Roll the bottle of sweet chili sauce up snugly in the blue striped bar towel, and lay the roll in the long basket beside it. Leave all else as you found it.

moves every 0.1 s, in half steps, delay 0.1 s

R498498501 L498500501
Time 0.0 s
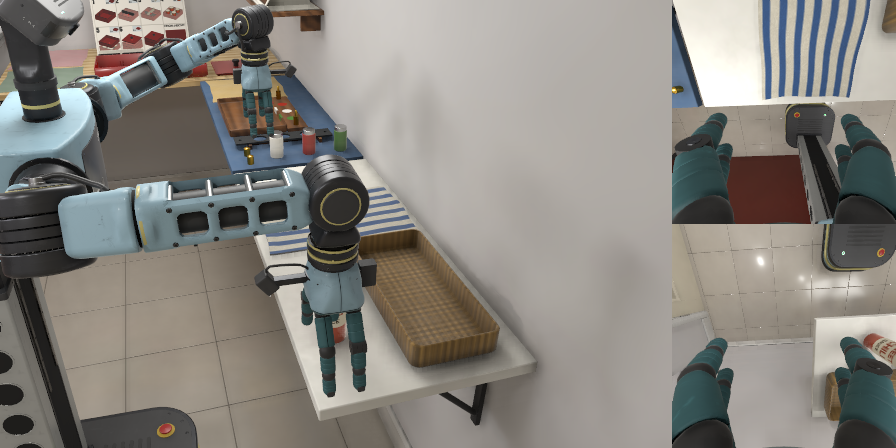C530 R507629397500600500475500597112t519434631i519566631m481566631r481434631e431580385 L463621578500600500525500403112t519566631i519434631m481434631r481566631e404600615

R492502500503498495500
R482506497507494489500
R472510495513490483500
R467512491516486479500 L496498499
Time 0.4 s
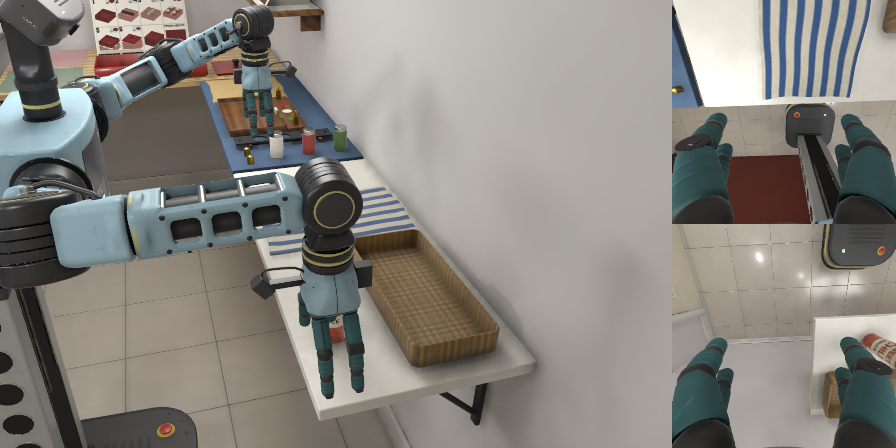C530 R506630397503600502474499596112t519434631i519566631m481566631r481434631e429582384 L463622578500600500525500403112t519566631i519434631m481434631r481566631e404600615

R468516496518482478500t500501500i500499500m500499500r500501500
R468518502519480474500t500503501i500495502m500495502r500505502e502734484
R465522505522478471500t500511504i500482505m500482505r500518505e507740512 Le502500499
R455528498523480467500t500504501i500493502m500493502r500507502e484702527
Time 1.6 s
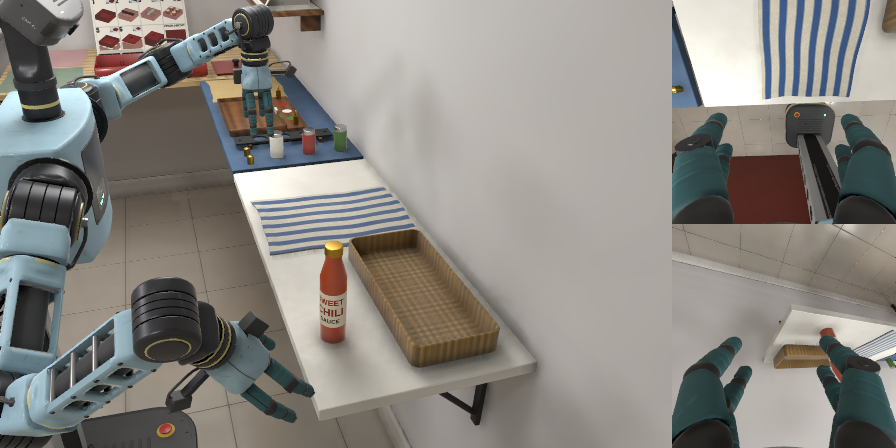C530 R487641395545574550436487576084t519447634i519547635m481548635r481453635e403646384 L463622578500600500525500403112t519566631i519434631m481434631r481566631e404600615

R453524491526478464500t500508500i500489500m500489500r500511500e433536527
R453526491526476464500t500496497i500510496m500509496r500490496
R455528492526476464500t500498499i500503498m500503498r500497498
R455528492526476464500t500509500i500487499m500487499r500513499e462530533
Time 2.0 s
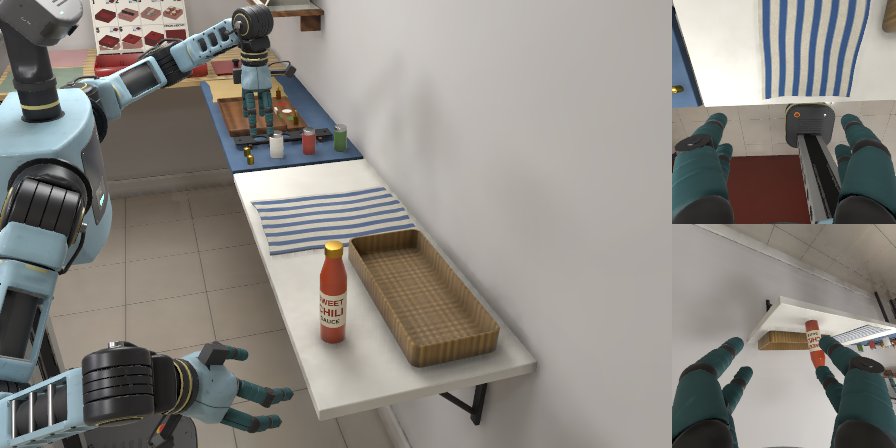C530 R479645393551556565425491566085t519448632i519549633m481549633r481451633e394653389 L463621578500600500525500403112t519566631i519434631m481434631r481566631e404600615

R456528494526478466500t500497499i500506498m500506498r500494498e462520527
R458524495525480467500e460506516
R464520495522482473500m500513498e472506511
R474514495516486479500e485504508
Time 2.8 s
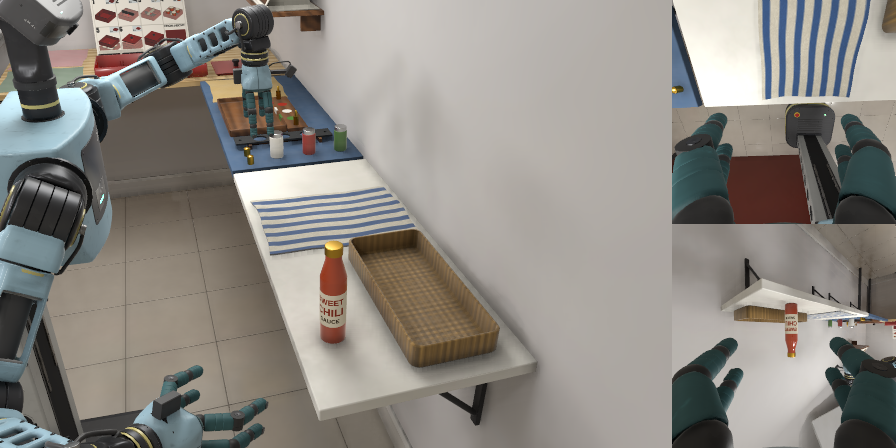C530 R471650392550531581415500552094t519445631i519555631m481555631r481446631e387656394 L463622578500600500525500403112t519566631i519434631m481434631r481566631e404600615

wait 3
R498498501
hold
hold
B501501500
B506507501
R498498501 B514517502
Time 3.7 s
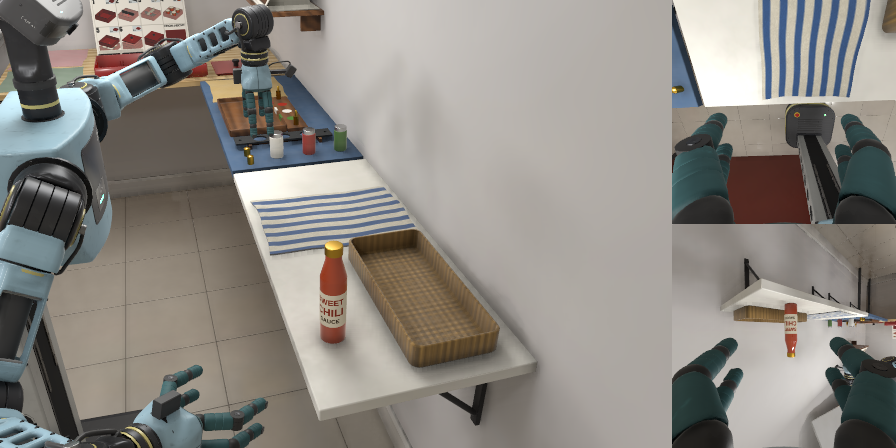C530 R471650393550531581415500552094t519445631i519555631m481555631r481446631e387656394 L463621578500600500525500403112t519566631i519434631m481434631r481566631e404600615

B523528503
B531537503
R502496509 B536544504
B539548505
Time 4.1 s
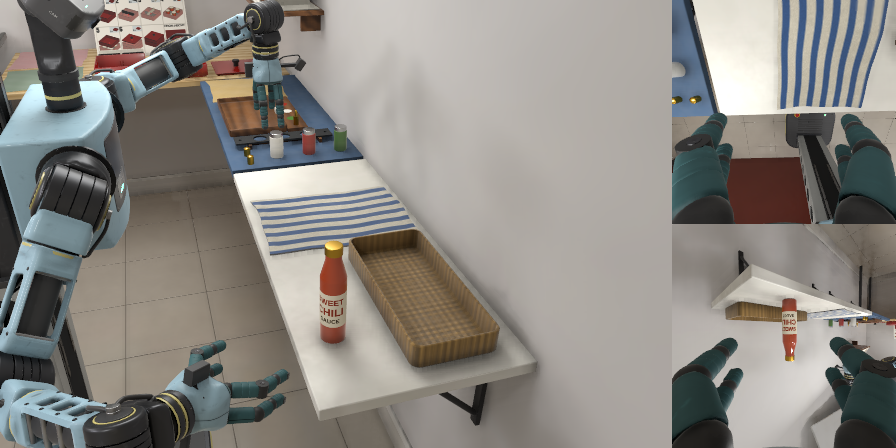C530 R479650408549531581414500552094t519445631i519555631m481555631r481446631e393656406 L469621594500600500526500403112t519566631i519434631m481434631r481566631e409600627

B540548505
B538545504
B533539504
B526531503
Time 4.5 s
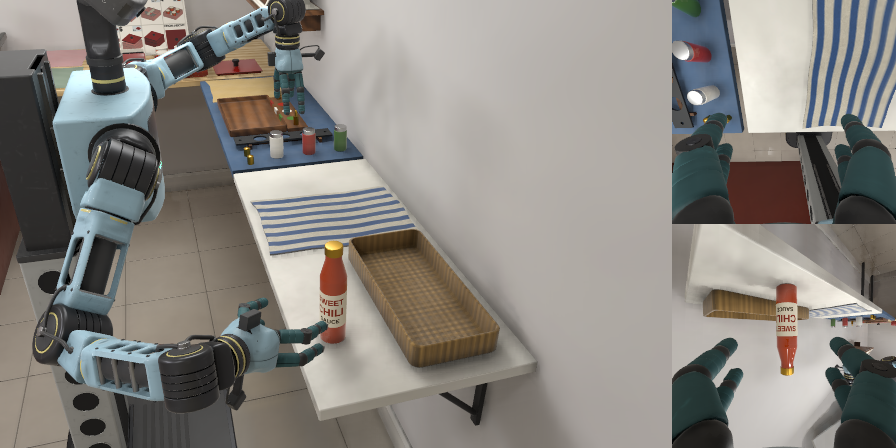C530 R491649433548531582414500551094t519445631i519555631m481555631r481446631e406656429 L479622619500600500527500404112t519566631i519434631m481434631r481566631e418600651

B517521502
B508510501
hold
hold
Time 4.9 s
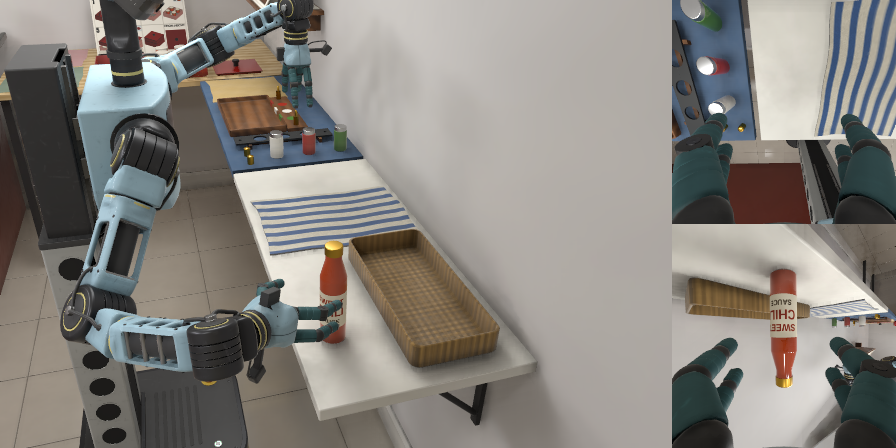C530 R495649443548531582413500550094t519445631i519555631m481555631r481446631e411656441 L482622628500600500527500404112t519566631i519434631m481434631r481566631e422600663

hold
hold
hold
hold
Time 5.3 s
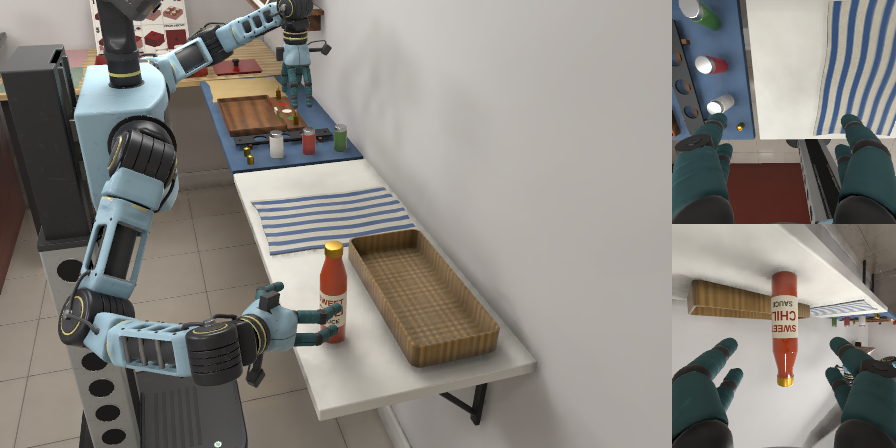C530 R495650442547531582413500550094t519445631i519555631m481555631r481446631e411656441 L482622627500600500527500404112t519566631i519434631m481434631r481566631e423600662

hold
hold
hold
hold
R513508528t500505500i500495500m500495500r500505500
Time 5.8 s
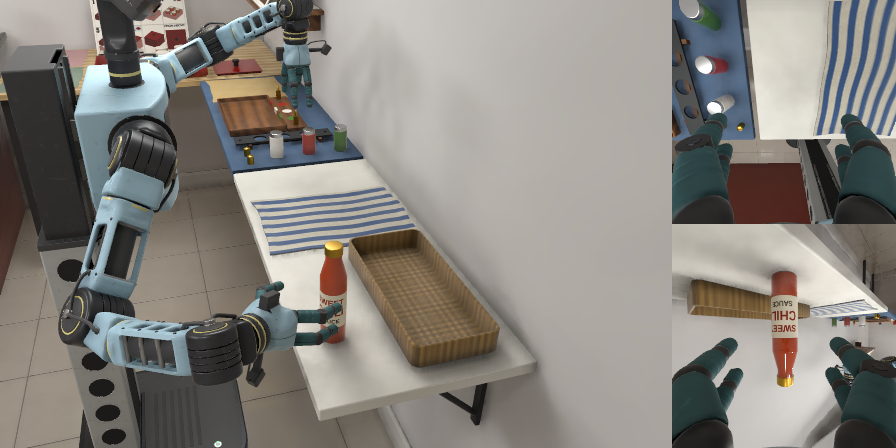C530 R495650442548531582413500550094t519445631i519555631m481555631r481446631e411656441 L482621627500600500527500404112t519566631i519434631m481434631r481566631e423600662

R528520557t500511500i500489500m500489500r500511500
R545532587t500512500i500488500m500488500r500512500
R552538601t500502500i500496500m500496500r500505500
R549534594t500511499i500482499m500483499r500518499
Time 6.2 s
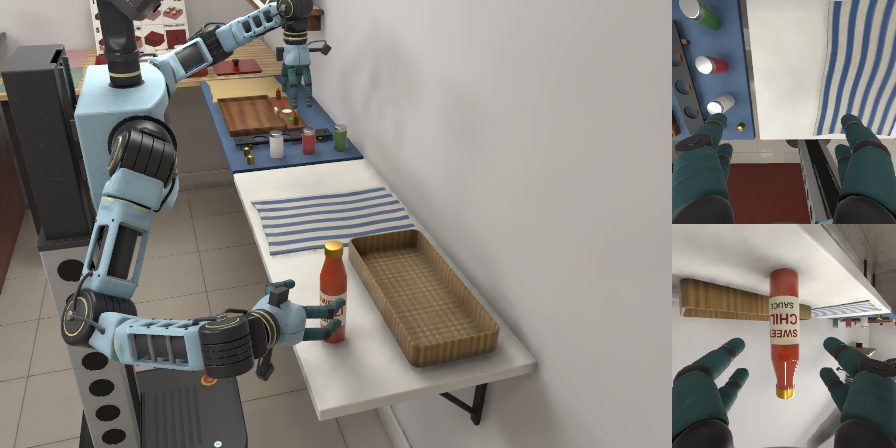C530 R499652449547531583413500550076t519454631i519546631m481546631r481454631e412658443 L482621627500600500527500404112t519566631i519434631m481434631r481566631e423600662

R539526577t500510500i500490500m500491500r500510500
R526516550t500512500i500488500m500489500r500512500
R513510528t500512500i500488500m500488500r500511500
Rt500502500i500496500m500496500r500504500
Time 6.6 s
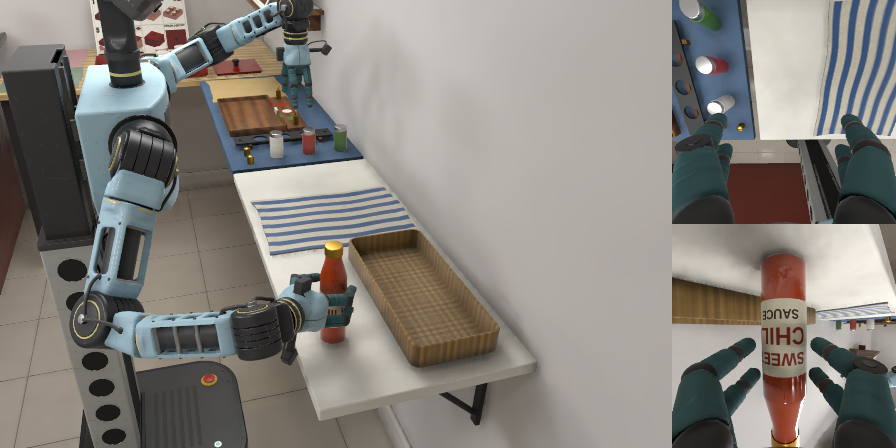C530 R507657462547531583413500550053t519465631i519534631m481535631r481466631e413661446 L482622627500600500527500404112t519566631i519434631m481434631r481566631e423600662

Rt500509498i500485497m500485497r500515497
Rt500518495i500471490m500474491r500527491
Rt500525491i500462484m500465485r500536484
Rt500524492m500467486r500534485
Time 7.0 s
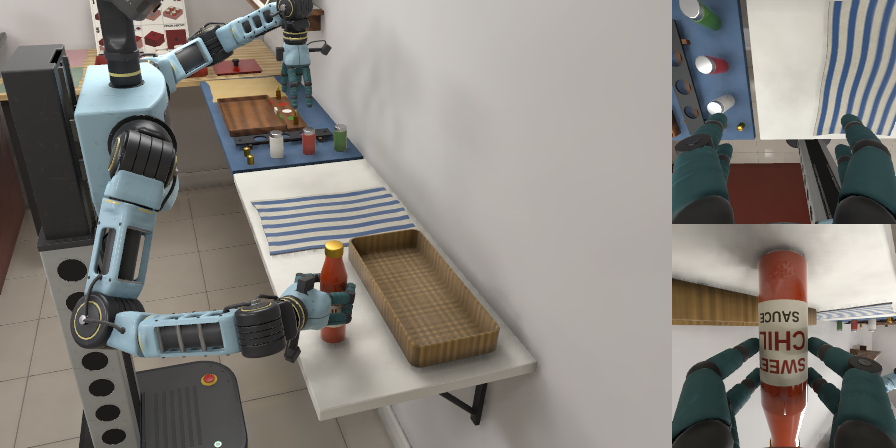C530 R507658464547531582413500550043t519470631i519529631m481527631r481473631e413661447 L482621627500600500527500404112t519566631i519434631m481434631r481566631e423600662

hold
Rt500522493r500533486e506508510
Re515520523
Re522528533
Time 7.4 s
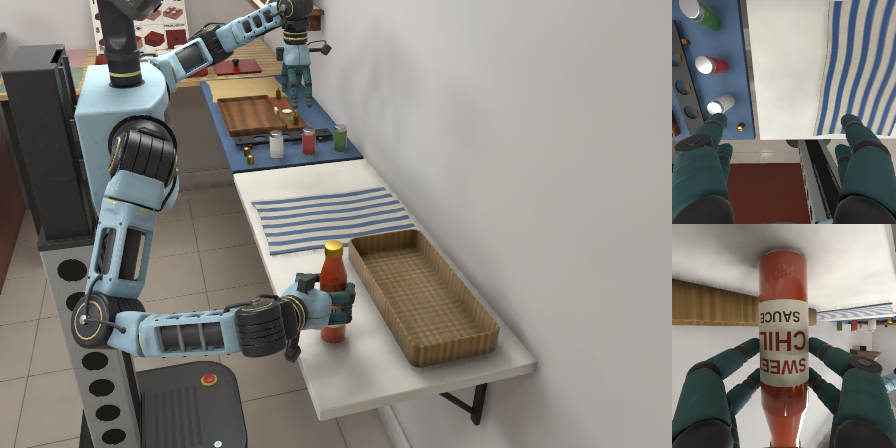C530 R507658464547531582413500550042t519471630i519529631m481527631r481474630e414662448 L482621627500600500527500404112t519566631i519434631m481434631r481566631e423600662

R499486502496500499500 L496502499500496500500
R501466504490498499500 L493504496500490500500
R502444517479494501500 L487510494500480500500e488492505
R501428535468488504500 L482516491500470500500e480482507
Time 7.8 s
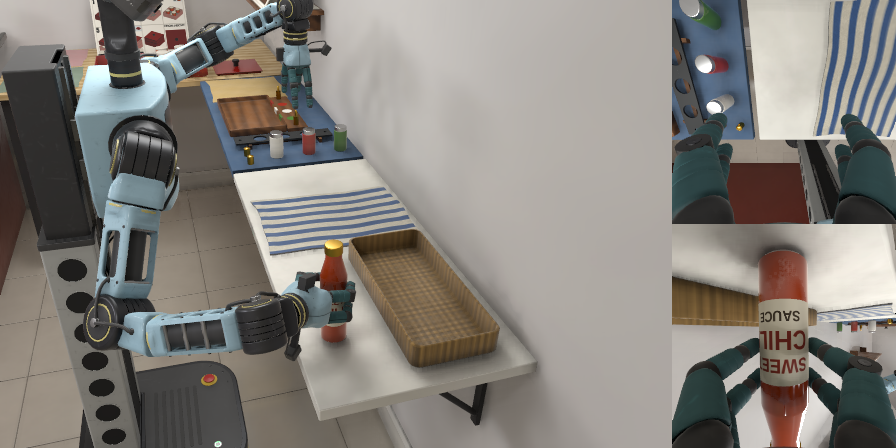C530 R508656464547534582413501550042t519471630i519529631m481527631r481474630e417663448 L482622627500600500530500405112t519566631i519434631m481434631r481566631e422600663

R499430558462484504500 L478520490500464500500e475482510
R497448574457482505500 L476522489500460500500e473482509
R496468586455482505500 L476522489498458499500e475484508
R492488597455484505500 L476522489498456499500e475486508
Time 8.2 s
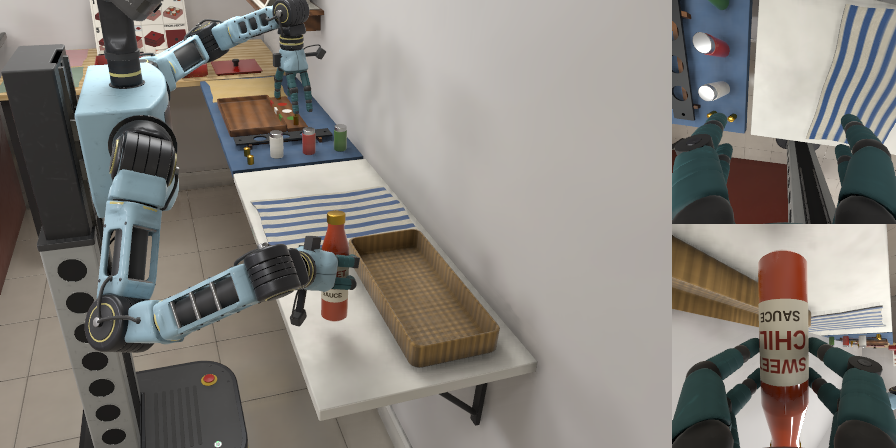C530 R508646473539552576409508541042t519471630i519529631m481527631r481474630e423657440 L479625625500600500548501413112t519566631i519434631m481434631r481566631e418597664

R490498605453484504500 L476522487498456499500
R489504609455482505500 L476524487500458500500
R489504611455482505500 L476524487500458500500
R488506613455482505500e594408457 L476524487500458500500
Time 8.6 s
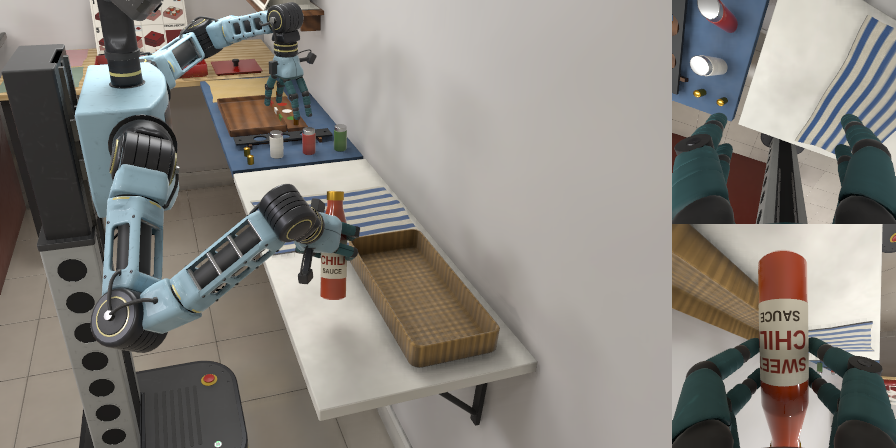C530 R507647487531569565406514531042t519471630i519529631m481527631r481474630e428651435 L476629623500600500566500425112t519566631i519434631m481434631r481566631e415596665

R490506601460484504500 L478522488500462500500
R490504584467486501500 L482518491500468500500
R491502566473490501500e576380479 L485514494500474500500
R492502554477492502500e571410496 L485510494498478499500
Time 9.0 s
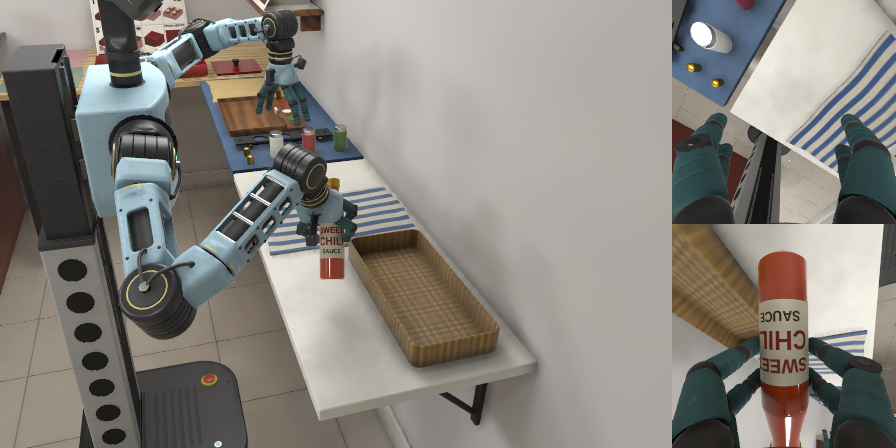C530 R506649506523585548403517517042t519471630i519529631m481527631r481474630e447630427 L473633621500600500582500443112t519566631i519434631m481434631r481566631e413597666

R493504556474492503500e592478537 L484512491498474499500
R495506573470490504500e618540585 L482516491500470500500
R495506596462486504500e640564627 L480520489500464500500
R493504612457482505500e644540650 L480522489500460500500
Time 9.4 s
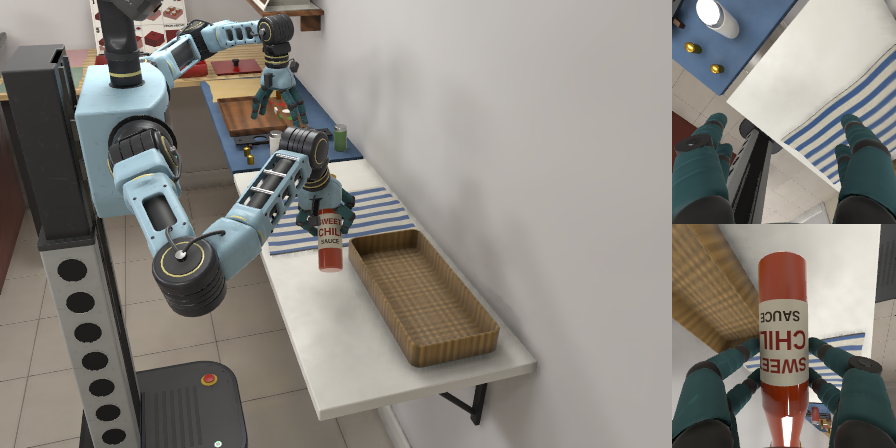C530 R505651515519592535402516510042t519471630i519529631m481527631r481474630e463631437 L470635620500600500590500456112t519566631i519434631m481434631r481566631e412598666

R489502617453480504500e633504654 L478524488498458499500
R488504615453480504500e614474653 L475524487498458499500
R487506610454482502500e595452648 L475524487500458500500
R486508606454482502500e577440647 L475522487500458500500
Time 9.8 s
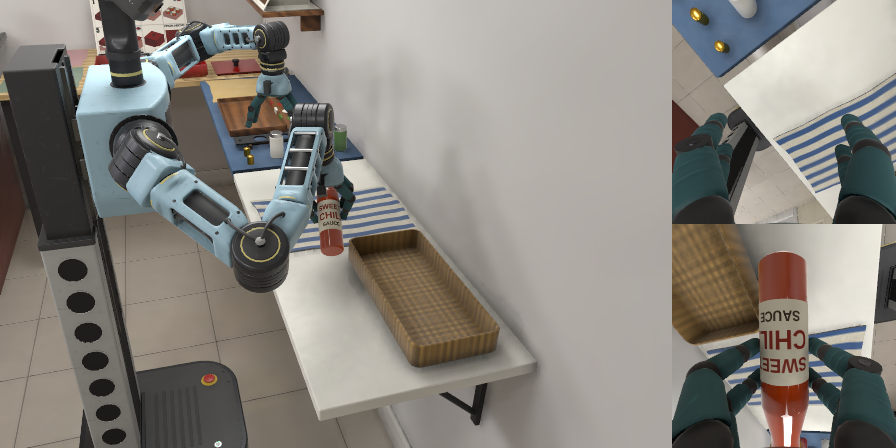C530 R504652531513598516401514497042t519471630i519529631m481527631r481474630e479631455 L468638618500600500597500475112t519566631i519434631m481434631r481566631e410598667

R487510604454482502500e560432649 L477522486500458500500
R487514604456482503500e543428650 L477522486498456499500
R484518612458484503500e524426656 L477522486498458499500
R484526622460484504500e505420667 L477522486500458500500
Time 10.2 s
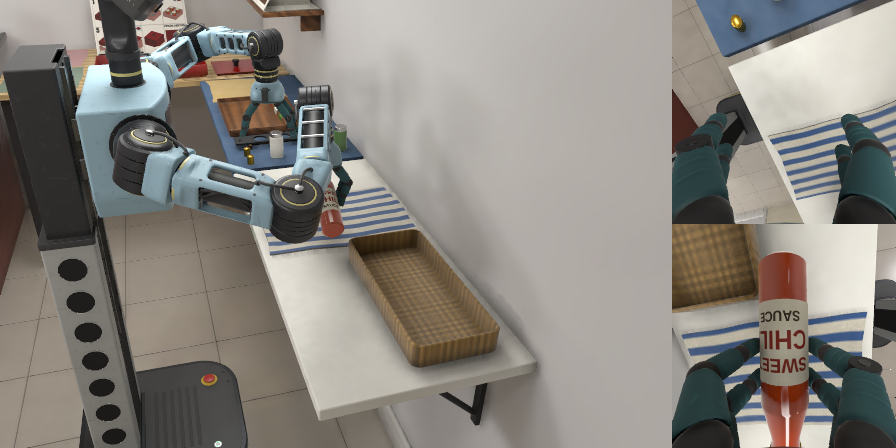C530 R502655547510599490402509484042t519471630i519529631m481527631r481474630e490622479 L464642616500600501600500498112t519566631i519434631m481434631r481566631e409599668

R482528621464486503500e485424670 L479522486500460500500
R483528609470488502500e471436656 L480518489500466500500
R486520581479492501500e464458619 L484512490498474499500
R491510547e475474570 L490506491
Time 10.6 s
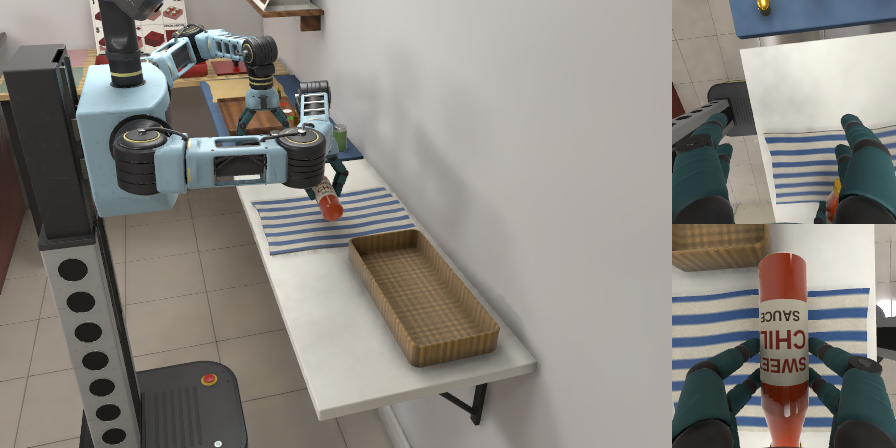C530 R500660566510595469403501475042t519471630i519529631m481527631r481474630e490610506 L461646615500600501598500521112t519566631i519434631m481434631r481566631e408600668

hold
R497500505502498501500
R498498499
hold
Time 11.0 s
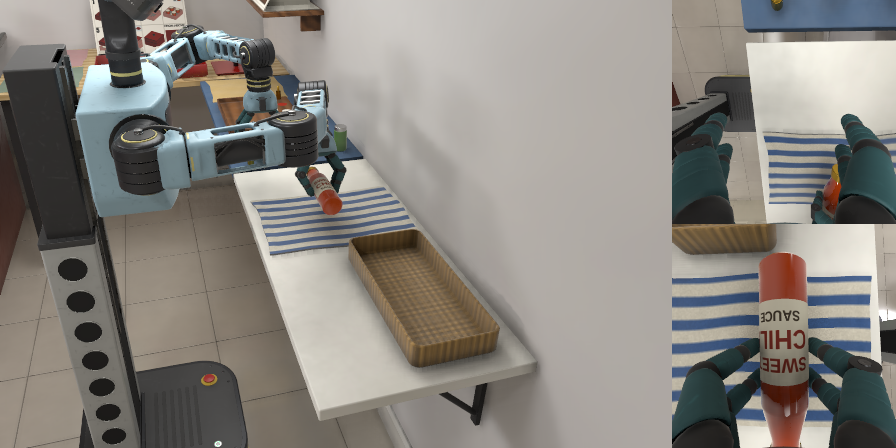C530 R500661572510593464404500473042t519471630i519529631m481527631r481474630e487606515 L460647614500600500596500527112t519566631i519434631m481434631r481566631e407601668

hold
hold
L497498497
R499496496
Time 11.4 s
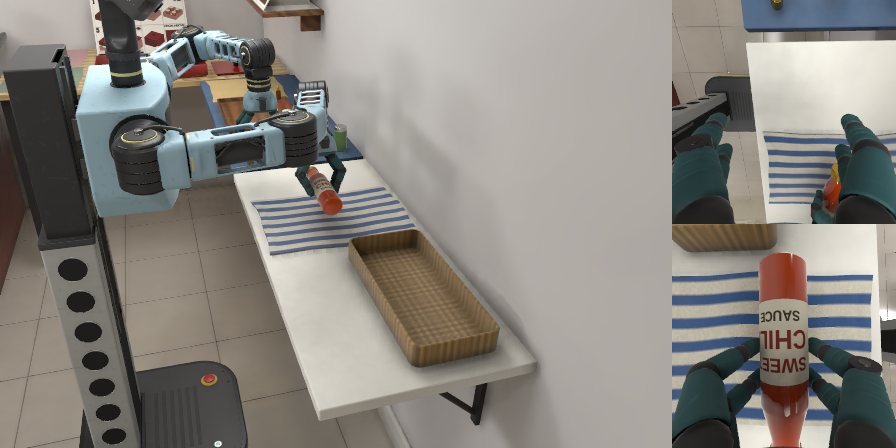C530 R499661572510593465404500472042t519471630i519529631m481527631r481474630e487607515 L460647614500600500596500527112t519566631i519434631m481434631r481566631e407601668

hold
L497498497
hold
hold
R497532497e498502501
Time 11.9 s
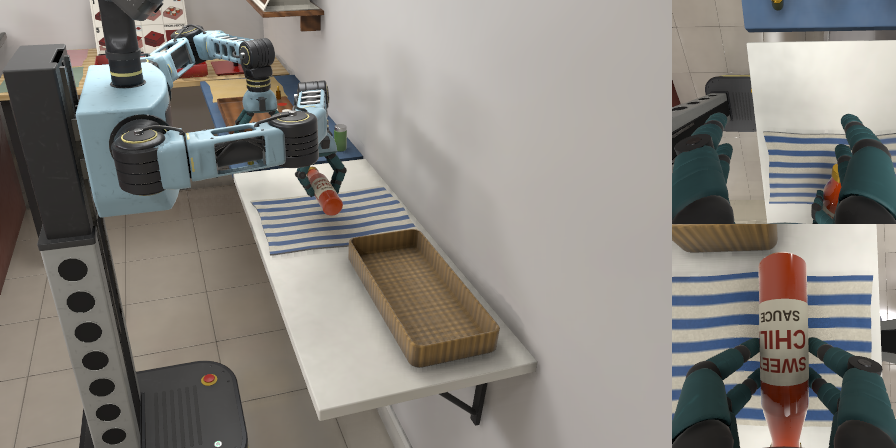C530 R500661572510593465404500472042t519471630i519529631m481527631r481474630e487607515 L460647614500600500596500527112t519566631i519434631m481434631r481566631e407601668

R495562497e498510508
R495574497
R497560497t500517496i500471490m500475491r500525491
R499538498t500506499i500490498m500491498r500509498
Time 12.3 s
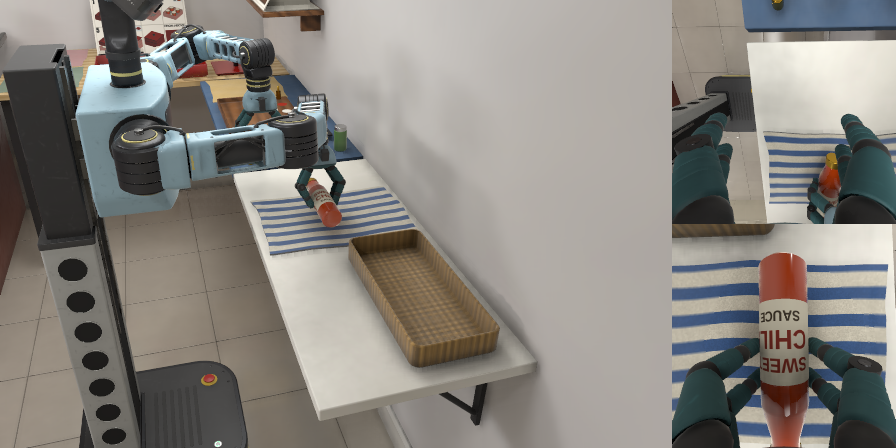C530 R499671572510593464404500473042t519471630i519529631m481527631r481474630e487608515 L460647614500600500596500527112t519566631i519434631m481434631r481566631e407601668

R499520498t500499500i500501500m500501500r500499500
Rt500497500i500503500m500503500r500497500
Rt500495500i500504500m500504500r500495500
Rt500483500i500516500m500518500r500481500
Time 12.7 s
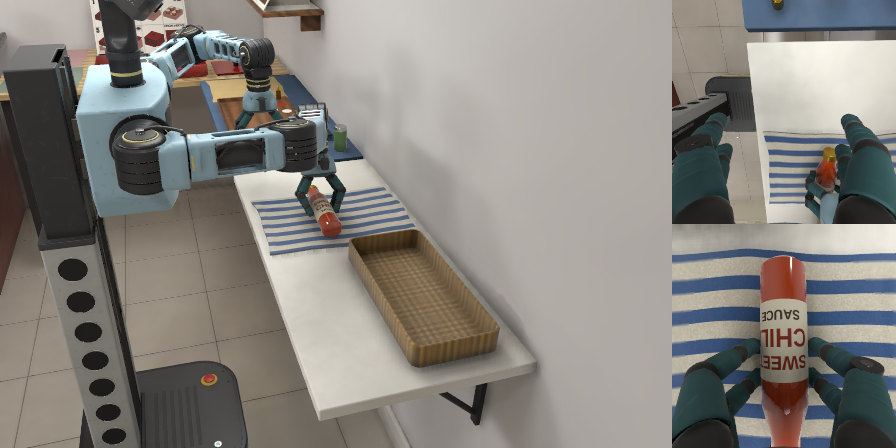C530 R499675572510593465404500473049t519467630i519533631m481531631r481470631e487610516 L460647614500600500596500527112t519566631i519434631m481434631r481566631e407601668

Rt500483500i500517500m500523499r500475499
Rm500517500r500483500
Rt500496501i500506500m500506500r500494500
R499492498502500501500t500499501i500502500 L500502494t500495500i500505500m500505500r500495500
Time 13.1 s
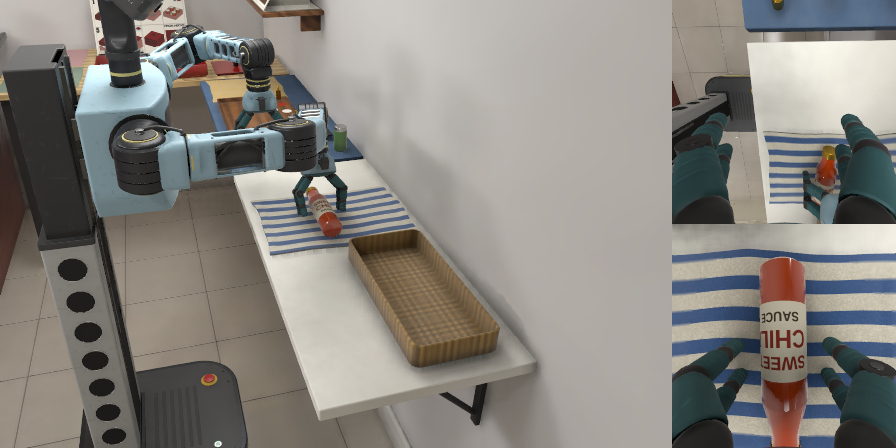C530 R499674572510593465404500472081t519451631i519548631m481550631r481450631e487610516 L460647614500600500596500527112t519566631i519434631m481434631r481566631e407601668

R500470494506500502500 L501510480
R499444487514500504500 L504522462t500488500i500512500m500512500r500488500
R497416474521500506500 L508534440t500488500i500512500m500512500r500488500
R491408458527500507500t500508500i500492500m500492500r500508500 L510544426t500489500i500511500m500511500r500489500
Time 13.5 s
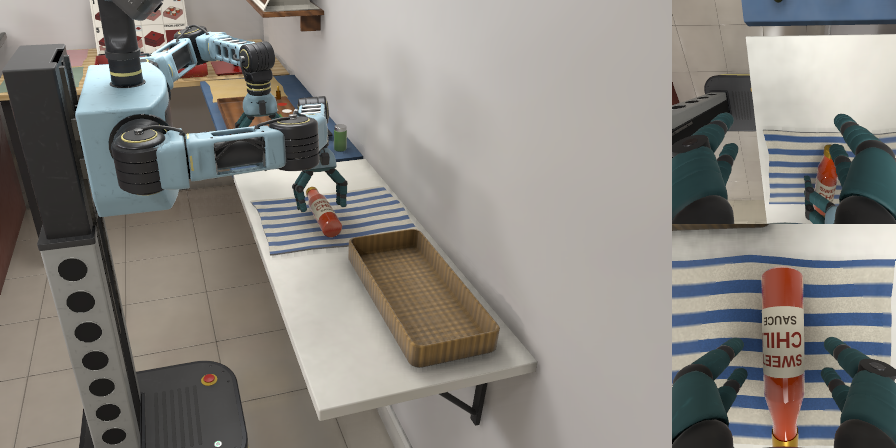C530 R499669571509595469404500472082t519451631i519549631m481550631r481450631e488608513 L460649610500600500596500527098t519556631i519443631m481443631r481557631e409601668

R476428429530500510500t500511500i500489500m500488500r500512500 L512550418t500489500i500511500m500511500r500489500
R459460406530500510500t500511500i500489500m500488500r500512500 L512554418500500500500t500489500i500511500m500511500r500489500e580508464
R441496395530500510500t500511500i500489500m500489500r500512500 L512556418t500489500i500511500m500511500r500489500e579508461
R428524400528502510500t500512500i500489500m500488500r500512500 L514556419t500489500i500511500m500511500r500489500
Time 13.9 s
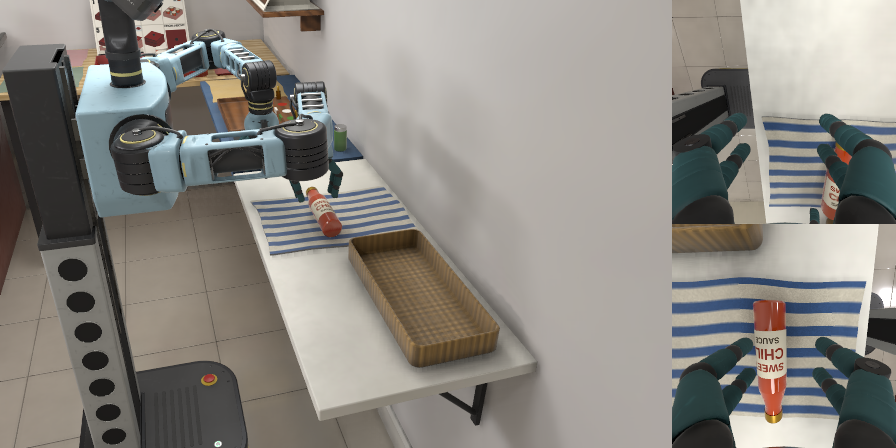C530 R494659559505599487404501472057t519464631i519537631m481537631r481463631e492604489 L462659596500600500596500527067t519540631i519458631m481458631r481543631e424602662

R417546418522502510500t500507500m500492500r500508500 L513558421t500488500i500511500m500511500r500489500
R411558437514500508500t500508498i500487498m500487498r500512498 L511556426t500489500i500512500m500512500r500488500
R418560457509500506500t500503500i500495500m500495500r500504500 L511552437t500495500i500510500m500510500r500490500
R431552473505500505500t500510498i500487497m500487497r500513497 L509542451t500497500i500505500m500505500r500495500
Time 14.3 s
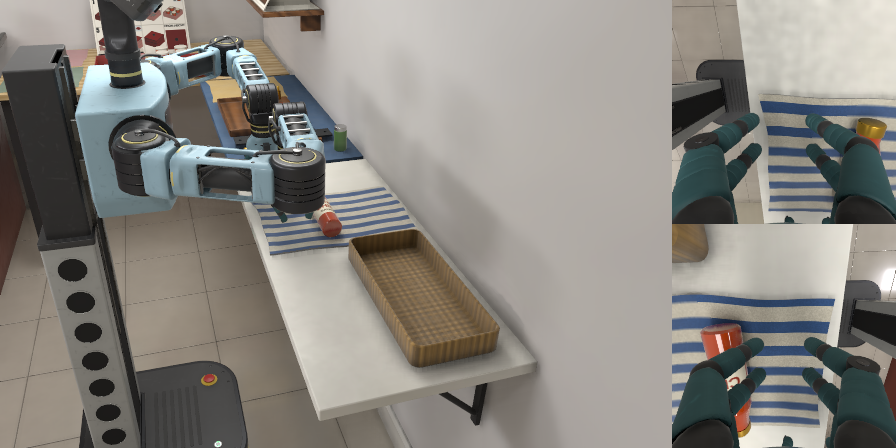C530 R481667548502600498404501472035t519474631i519525631m481525631r481475630e491610473 L465668584499600501596500527041t519528631i519470632m481470632r481530632e436605654

R454534486503500503500t500500501i500501501m500501501r500499501 L506526469t500495499i500505499m500505499r500495499
Lt500498500i500502500m500502500r500498500
Rt500496501i500505501m500505501 Lm500501500
hold
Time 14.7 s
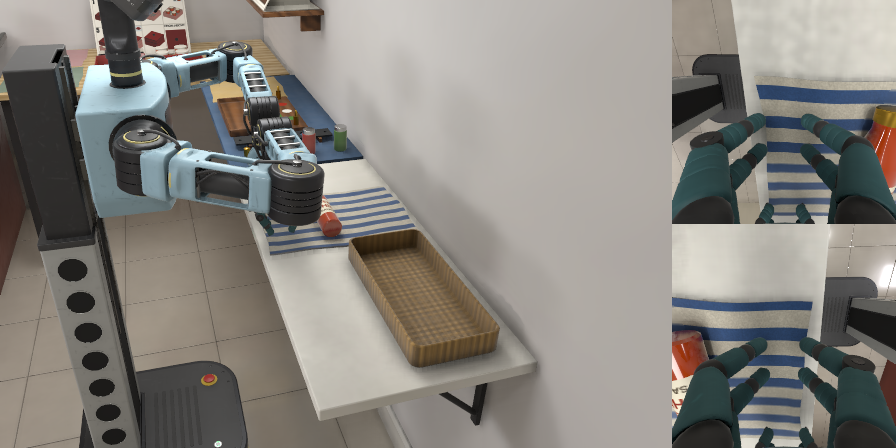C530 R476671546501600500404501472034t519475631i519525631m481525631r481475631e490612471 L466671580500600500596500527035t519525631i519474631m481474631r481526631e439607651

Rr500499500 Lt500501500
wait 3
L499500502
hold
hold
L498498499
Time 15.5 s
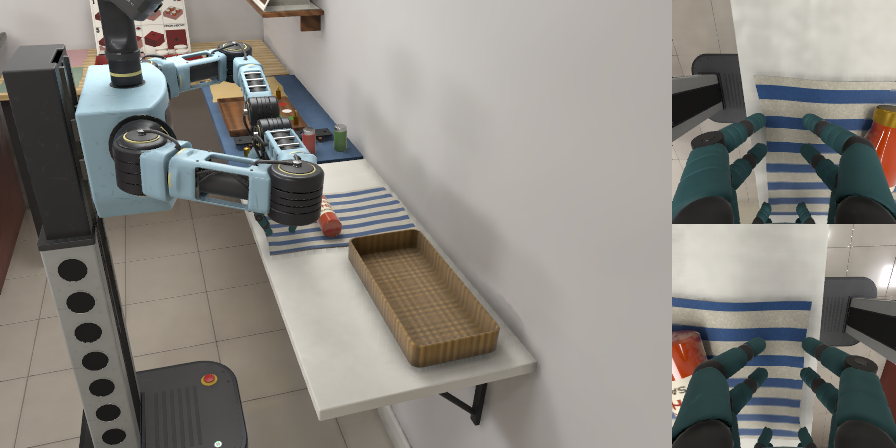C530 R476671546500600500404500472036t519474631i519526631m481526631r481474631e490612471 L466671581500600500596500527036t519526631i519474632m481474631r481526632e439607651

hold
hold
R498518499 L498518499
R498536499 L498536499
R498544499 L498544499
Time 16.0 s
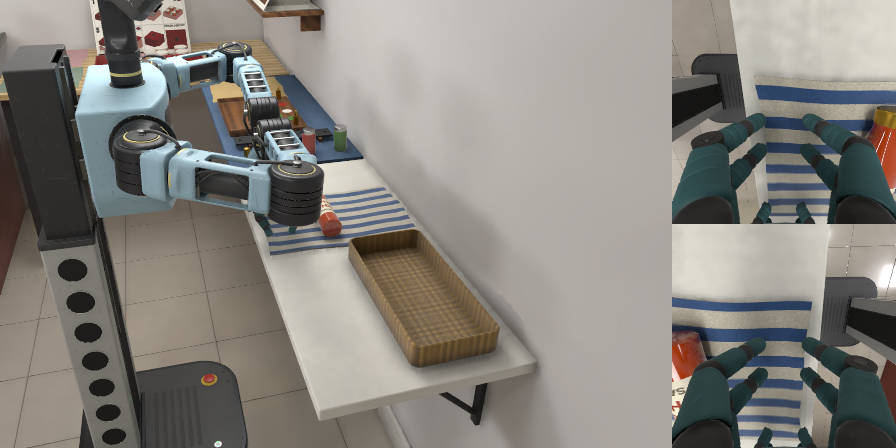C530 R476673546500600500404500472036t519474631i519526631m481526631r481474631e490612471 L466673581500600500596500527036t519526631i519474632m481474631r481526632e439607651

R498536499t500504500i500496500m500496500r500504500 L498538499t500498500i500502500m500502500r500498500
R500522500t500506498i500491498m500492498r500509498 L500524500t500494498i500510497m500510497r500490497
R502510501t500505500i500496500m500496500r500505500 L502512501t500495500i500506500m500505500r500494500
R504504501t500505500i500496500m500496500r500505500 L503504503t500495500i500505500m500505500r500495500
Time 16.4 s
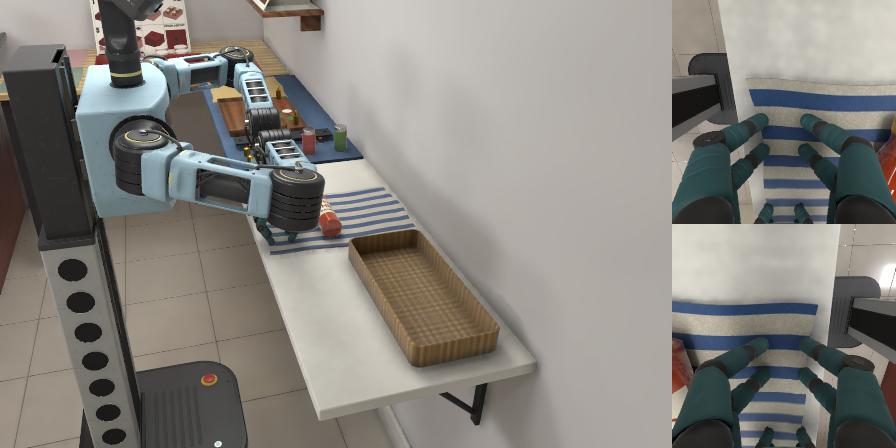C530 R476678546500600500404500472027t519478630i519521630m481521630r481478631e490615472 L466678581500600500596500527028t519523630i519479630m481478630r481522631e439610651

R506502502i500497501m500497501r500504501 L507502504t500492501i500503501m500503501r500496501
R510504503t500505500i500496500r500504500 L509504505t500496500i500504500m500504500r500495500
R512504503t500505500i500496500m500496500r500505500 L512504503t500495500i500505500m500504500r500495500
R512504503t500505500i500495500m500495500r500505500 L512504503t500495500i500505500m500505500r500495500
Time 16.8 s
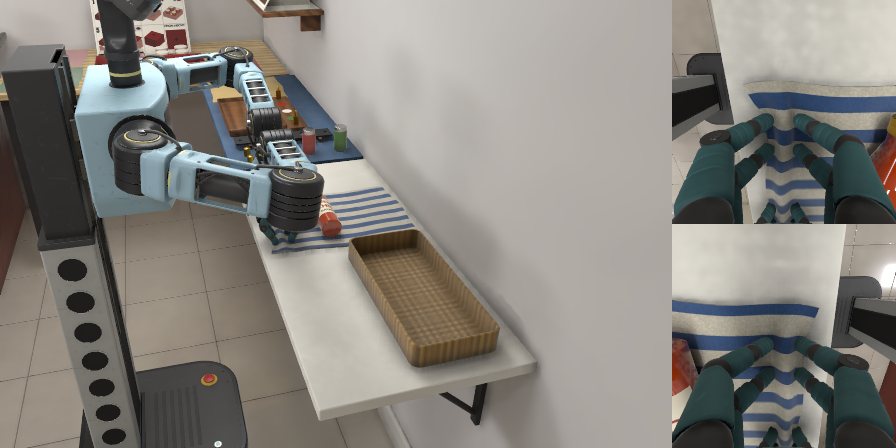C530 R477678546500600500404500472019t519483631i519518631m481519631r481483631e490615472 L467678581500600500596500527018t519516631i519483631m481482631r481517631e439610651

R512504503t500504500r500504500 L512502503t500496500i500504500r500495500
R510504503t500504500i500496500m500496500r500504500 L509502505t500496500i500505500m500504500r500496500
R508502500t500504500i500496500m500496500r500504500 L507504504t500496500m500505500r500496500
R506502500t500504500i500495500m500495500r500504500 L505502503t500496500i500506499r500496500
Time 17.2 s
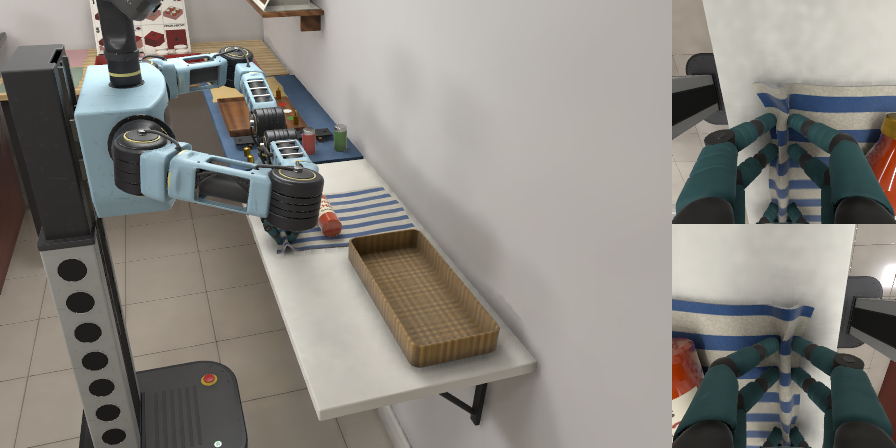C530 R479678547500600500404500472011t519488631i519515631m481515631r481488631e490615472 L469678581500600500596500527011t519511631i519485632m481487631r481511631e439610651

R506500500500502500500t500504500i500494500r500505500 L506500502t500495500i500501499m500505500r500496500
R506496502t500504501i500494500m500499500r500506500 L506496502t500497500i500502499m500505500r500495500
R506492502t500504500i500494499r500507499 L506492502t500501500m500506500r500494500
R508480502t500506500i500492499r500508499 L507480504i500503499m500507499r500493499
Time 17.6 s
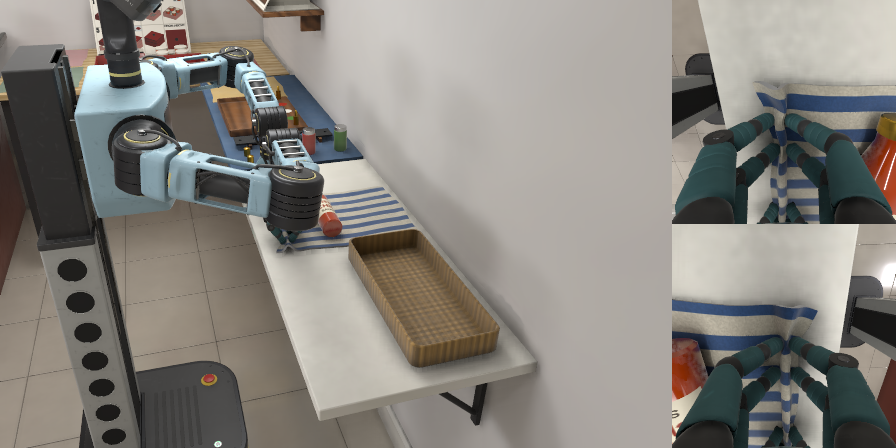C530 R480678547500600500404500473005t519492632i519513632m481515632r481489632e490615472 L470678582500600500596500527010t519509632i519482632m481489632r481510632e440610651

R512466503t500507499i500496498r500509498 L511466505m500503499r500492499
R517452505t500502499r500509498 L517452507t500497499i500504499m500506498r500494498
R521448506t500508496i500488495m500491497r500509496 L521446506t500489496i500516494m500518492r500482491
R515460504t500515492i500475489m500479491r500519489 L517458505t500482491i500527487m500529484r500472483
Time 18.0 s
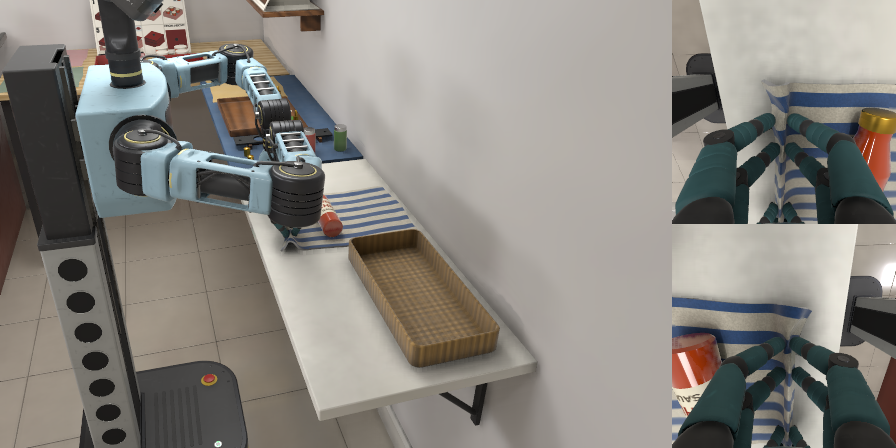C530 R483671548500600500404500473003t518493632i519513632m481515632r481495632e490612472 L473671583500600500596500527009t519509631i519484632m481489633r481508633e439608651

R510476503t500522487i500466480m500469483r500529480 Lt500479488i500533481m500535477r500466476
Rt500524486i500464478m500467481r500531478 L502490501i500529483
Rm500468481
hold
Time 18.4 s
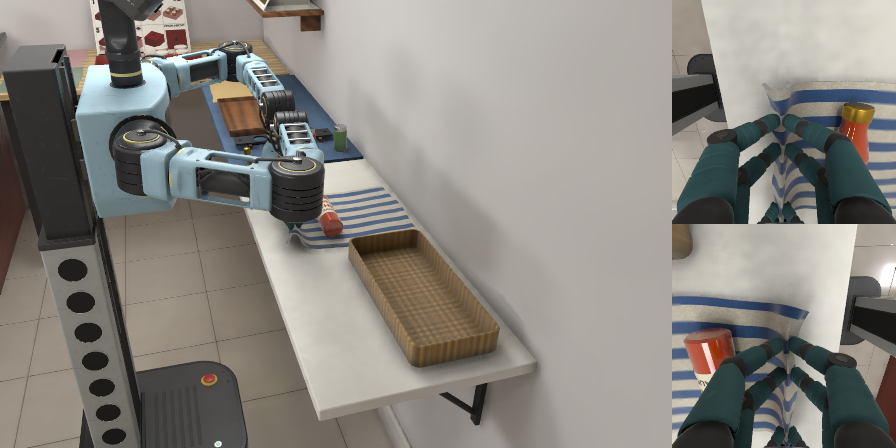C530 R484668548500600500404500473001t518494632i519511632m481513631r481495632e491611472 L474668583500600500596500527001t518506630i519489630m481490632r481508633e439606651

hold
hold
hold
hold
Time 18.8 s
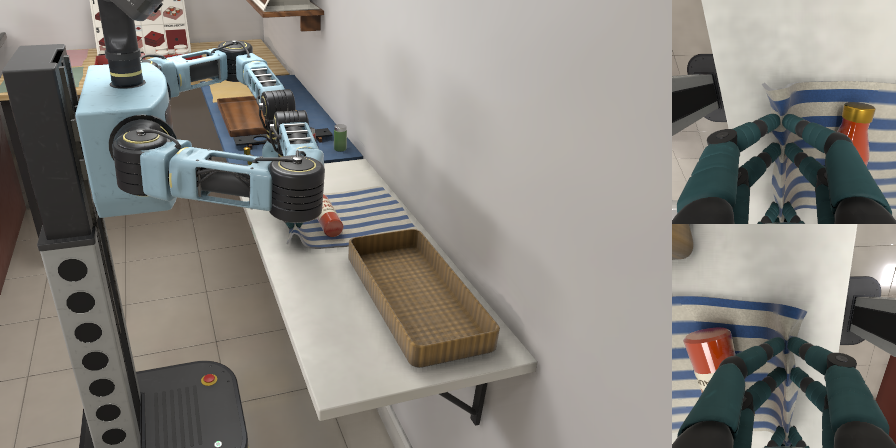C530 R484668548500600500404500473001t518494632i519511632m481513631r481495632e491611472 L474668583500600500596500527001t518506630i519489630m481490632r481508633e439606651

hold
R500496500 L500496500
R515480504 L514480504
R533462509 L532462511
R558448516 L555448517
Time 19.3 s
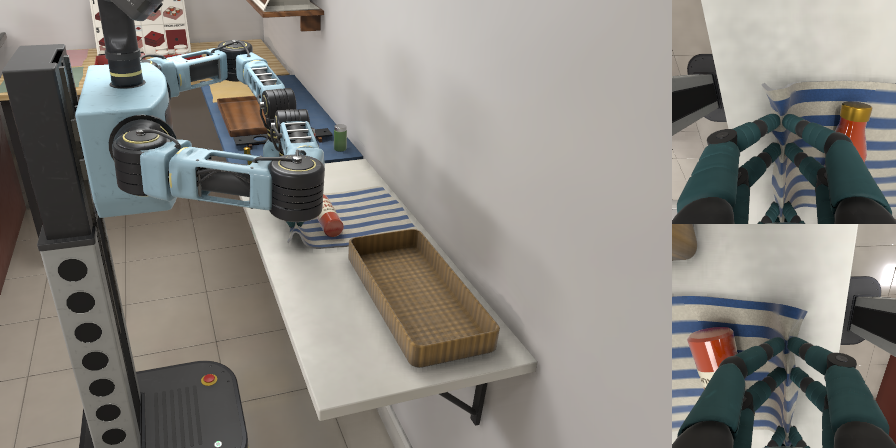C530 R486666549500600500404500473001t518494632i519511632m481513631r481495632e491610473 L476666584500600500596500527001t518506630i519489630m481490632r481508633e440605650

R577448521 L575448522
R593468525e505480528 L590468526e521482477
R599492526 L596492528
R593514525 L590514526
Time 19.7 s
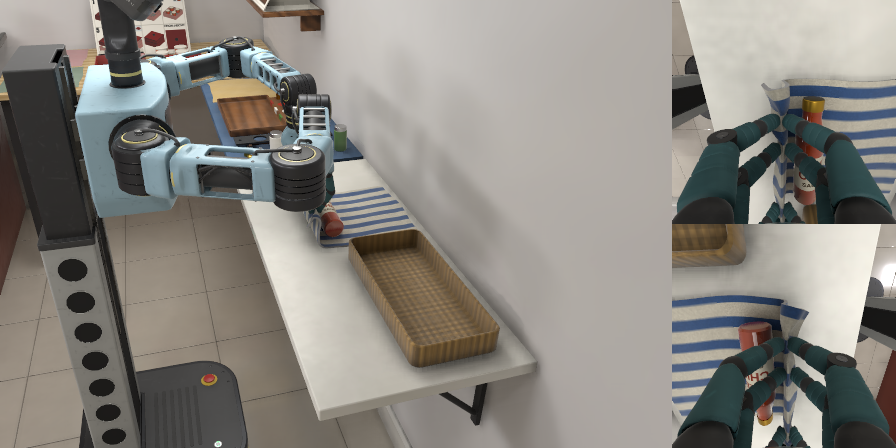C530 R500660553499600500404499473001t518494632i519511632m481513631r481495632e491607477 L490660587499600500596501527001t518506630i519489630m481490632r481508633e442603647

R579526521 L575526522
R556526515 L554526516
R537518510t500523487i500466479m500469482r500530479 L536518512t500483490m500534478r500467477
R525510507t500515491i500475486m500477488r500520486 L525510509t500490494i500520489m500524485r500476485
